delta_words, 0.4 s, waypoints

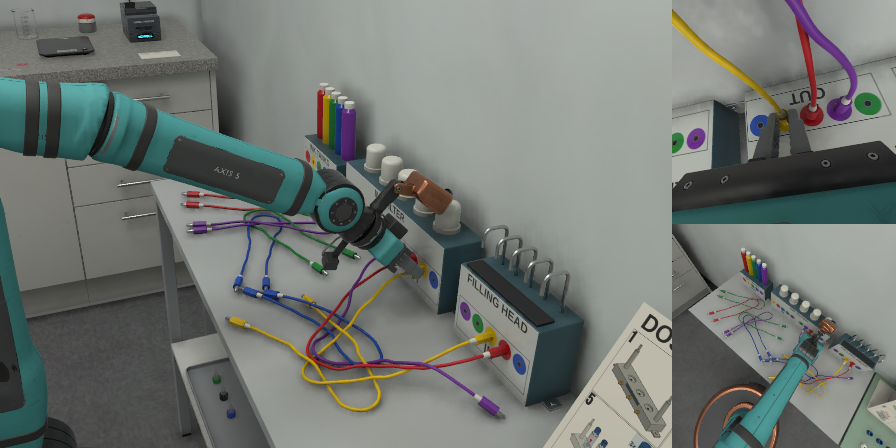R 147 642 1064, 65 71 28, -39 0 92, 13. Camera 710, 1 46 89, 100 -2 0

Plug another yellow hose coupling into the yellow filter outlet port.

R left 2 up 2 near 1 tipaway 0 open 13
